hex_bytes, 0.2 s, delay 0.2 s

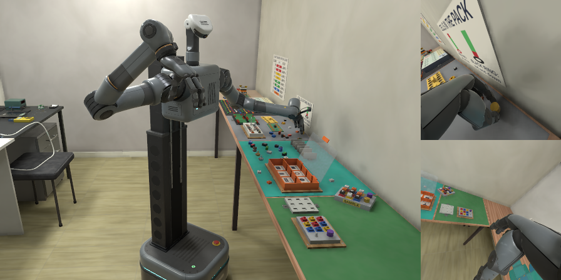R -72 210 952, 0 100 0, 84 0 -54, 96, tips 17 -13 122, 29 106 123, 6 107 125, -18 107 121. L 613 618 1933, 22 96 -14, -29 -7 -95, 7, tips 17 -29 124, 25 -61 125, 6 -44 70, -13 -41 62. Base. Camera 644, 1 34 94, 100 -2 0

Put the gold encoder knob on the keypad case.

8008008008008008000008008008008008008008008008008008008007819567317B27F4900FFF800800800800800800800800800800800800800800800
